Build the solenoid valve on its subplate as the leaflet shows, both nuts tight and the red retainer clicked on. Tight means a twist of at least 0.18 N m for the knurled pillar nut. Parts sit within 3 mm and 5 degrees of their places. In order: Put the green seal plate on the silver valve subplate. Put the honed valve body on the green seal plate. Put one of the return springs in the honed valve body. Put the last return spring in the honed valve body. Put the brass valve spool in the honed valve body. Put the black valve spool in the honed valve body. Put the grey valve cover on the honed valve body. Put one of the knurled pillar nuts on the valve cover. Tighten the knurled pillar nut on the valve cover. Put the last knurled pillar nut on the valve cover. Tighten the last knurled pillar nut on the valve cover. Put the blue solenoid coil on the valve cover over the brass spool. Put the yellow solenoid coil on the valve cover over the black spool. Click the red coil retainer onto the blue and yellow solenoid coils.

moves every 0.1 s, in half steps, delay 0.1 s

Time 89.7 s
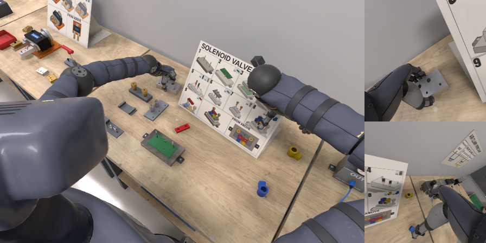C552 R570635352500600500600500507096t515488623i521606624m504606625r487607622l472604602e584579280 L479693457500600500452500412050t516485624i521421625m504420625r487420621l472411609e419615380

L498474496500506500500l500502501e488478505
L495462490500516500500e474470506
L489460481500528500500t500472493r500504500e458478505
L486462475500534498500l500499500e448488505
L484464473500536498500e448490503
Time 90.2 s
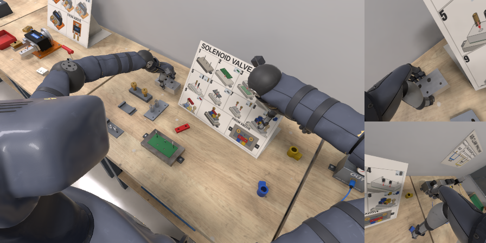C552 R570635353500600500600500507096t515488623i521606624m504606625r487607622l472604602e584579281 L478686454500600500439499421049t517484624i521420625m504420625r488421621l472413610e413610381

L484468473500538500500
L486470473500538500500
L486470473500538500500
L486468473500538500500
L486468473500536500500
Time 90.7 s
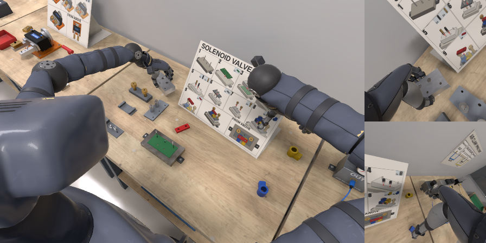C552 R570635353500600500600500507096t515488623i521606624m504606625r487607622l472604602e584579281 L473678447500600500413500451049t517484624i520420626m504420625r487421622l472412610e399610380

L484470473498536500500
L484472473498538500500t499472493
L486472473500538500500
L486470473500538500500e490492499
L486468473498536500500e494490500
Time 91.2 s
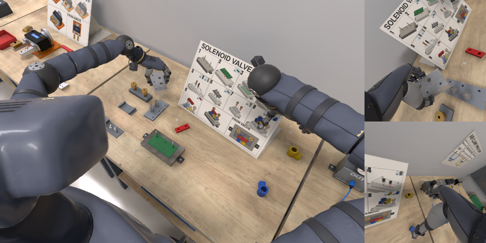C552 R570635353500600500600500507096t515488623i521606624m504606625r487607622l472604602e584579281 L470671440500600500402500481049t516484624i520420626m504420625r487421622l472412610e395610379

L486470473498536500500e494494498
L486472473500536500500e496494500
L486474473500538500500e500494500
L488474471500538500500e504494502
L492478469498536500500e508496503
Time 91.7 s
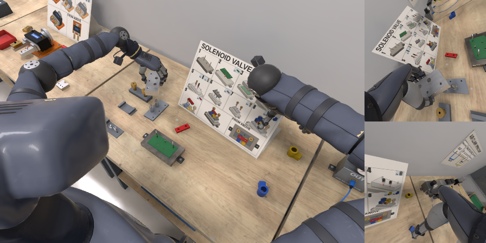C552 R570635353500600500600500507096t515488623i521606624m504606625r487607622l472604602e584579280 L466664433500600500401500517049t516484624i520420626m504420625r487420622l472412610e393608379

L494480470498536500500e508496501
L494482468500538500500e506494500
L494484468500538502500e508490501
L496488468500536502500t498472493i501516497
L498488466500536500500
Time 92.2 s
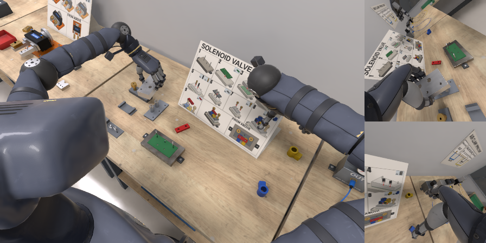C552 R570635353500600500600500507096t515488623i521606624m504606625r487607622l472604602e584579280 L464660424500600500413500550049t516484624i521420626m504420625r487420622l472412610e395607380

L500490464500538500500
L501494462500538500500
L503496462498536500500
L505498462498536502500t501471493i499515498
L507500460500536502500
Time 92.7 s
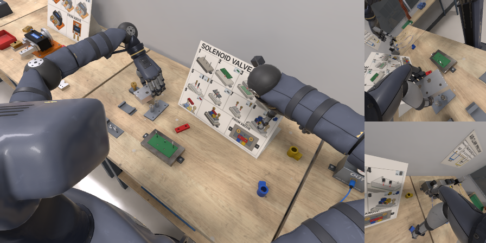C552 R570635353500600500600500507096t515488623i521606624m504606625r487607622l472604602e584580280 L464659415500600500436500577050t514485624i522421625m504420625r488420622l472412610e397607380

L509504460500536500500e516496503
L509506458500538500500e518496503
L509508456500538500500t502471494e518502503
L511510457500536500500e514502501
L513508459500536500500
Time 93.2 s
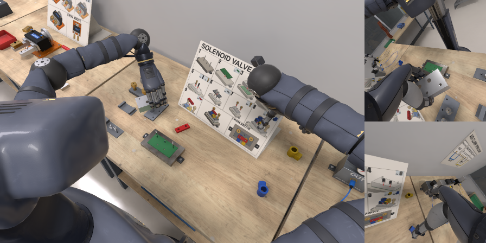C552 R570635353500600500600500507096t515488623i521606624m504606625r487607622l472604602e584579281 L467662404500600501468499595050t515485624i521421625m504420625r487420622l472412610e401607380

L513508457500538500500
L513510457500538500500
L511510457498536500500
L511508457498536500500
L511508459500536500500
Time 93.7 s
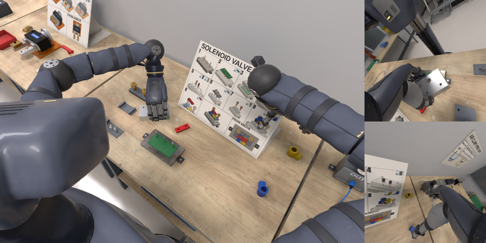C552 R570635353500600500600500507096t515488623i521606624m504606625r487607622l472604602e584579280 L470665392500600500503500600050t515485625i521421626m504420625r488420622l472412610e406609381

L513510459500536500500e522498499
L513510457500536502500
L511508457500536500500t502471493
L511510457500538500500
L511510459500538500500
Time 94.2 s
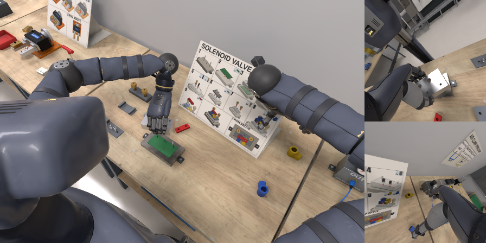C552 R570635353500600500600500507096t515488623i521606624m504606625r487607622l472604602e584579281 L474669381501600500537500593050t515485625i521421626m504420625r488420622l472412610e412610381

L511508461500534500500
L510506467500528500500e522494497
L508510474500520500500e522482499
L503516484500512500500e516490499
L501514492498506500500e508498501
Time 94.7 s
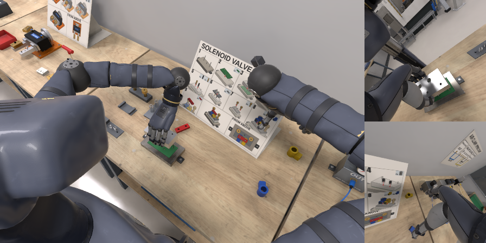C552 R570635352500600500600500507096t515488623i521606624m504606625r487607622l472604602e584579281 L477673372500600501560499580050t516485625i521420626m504420625r488420622l472412610e419609380

hold
L500498500500500500500
hold
hold
hold
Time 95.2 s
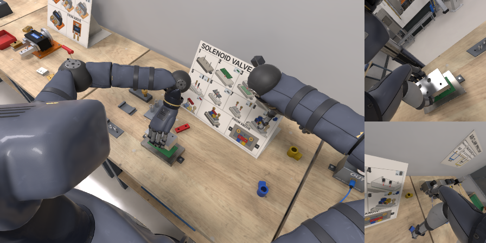C552 R570635353500600500600500507096t515488623i521606624m504606625r487607622l472604602e584580280 L477674372500600500562500579050t516485625i521420626m504420625r488420622l472412610e420609380

hold
L498502500502502502500
L498504500504504504500
L500502498
hold
hold
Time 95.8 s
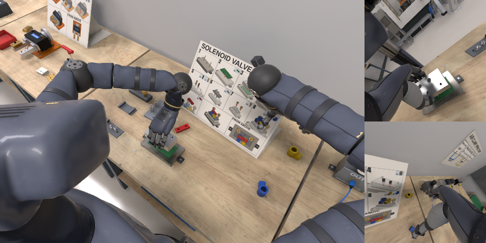C552 R570635353500600500600500507096t515488623i521606624m504606625r487607622l472604602e584580280 L476675372498600501563500578050t516485625i521420626m504420625r488420622l472412610e421609380

hold
L498504500
L500510500
L500508500
hold
hold
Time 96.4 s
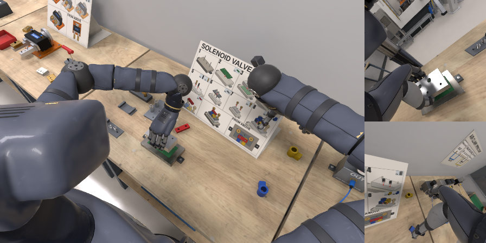C552 R570635353500600500600500507096t515488623i521606624m504606625r487607622l472604602e584580280 L477677372498600501563500578050t516485625i521420626m504420625r488420622l472412610e422610380

hold
L500510498
L500526498
L500534500
L500532500
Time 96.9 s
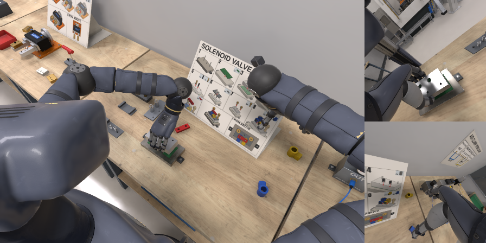C552 R570635353500600500600500507096t515488623i521606624m504606625r487607622l472604602e584580280 L476682372498600501563500578050t516485625i521420626m504420625r488420622l472412610e422613380

L500526498
L500518498
hold
L500500500
hold
hold
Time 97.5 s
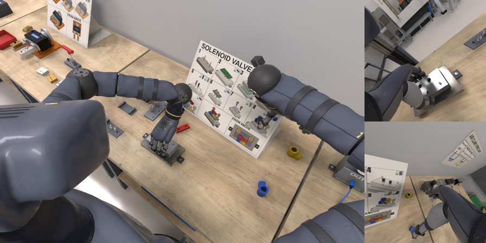C552 R570635352500600500600500507096t515488623i521606624m504606625r487607622l472604602e584580280 L476687372498600501563500578050t516485625i521420626m504420625r487420622l472412610e423616379

L500502500t500485498i500508499m500505499r500502500
Lt500499500i500501500m500501500r500501500l500499500
Lt500501500i500499500m500498500r500498500
Lt500502500i500497500m500497500r500497500l500497499
L500502500t500503500i500496500m500496500r500496500l500496499
Lt500509500i500493500m500493500r500492500l500493497
Lt499511500i500491500m500491500r500490500l500491496
Li500494500m500494500r500493500l500493497
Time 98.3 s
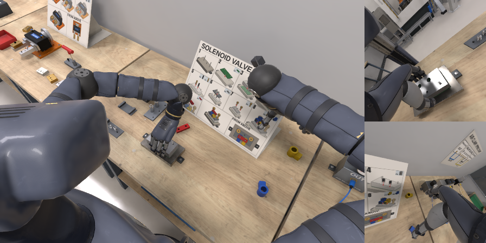C552 R570635352500600500600500507096t515488623i521606624m504606625r487607622l472604602e584580280 L477687372498600501563500578065t516493625i521413626m504413626r487413622l473408608e423616379

Lt499503500l499496498
Ll500501500
Ll500502501
Ll500501501
hold
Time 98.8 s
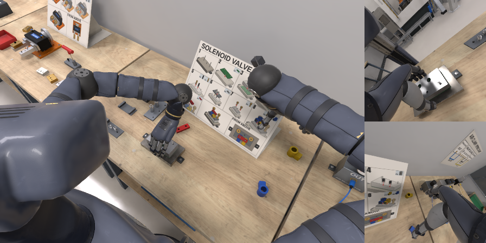C552 R570635352500600500600500507096t515488623i521606624m504606625r487607622l472604602e584580280 L477687372498600501563500578074t515498625i521409626m504409626r487408622l473407608e423616379

hold
L500472500e498476504
L500448500500498500500
L496442504500488500500
L493450508500474500500
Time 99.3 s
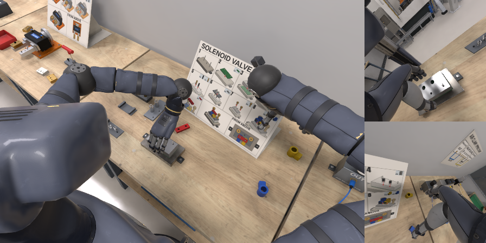C552 R570635352500600500600500507096t515488623i521606624m504606625r487607622l472604602e584581280 L477680372499600502562500579074t515498625i521409626m504409626r487408622l473407608e422612380

L491466511500466500500
L489480513500464500500
L489486511500464500500
L491488511500464500500e468492502
L491490511500462500500e464492500
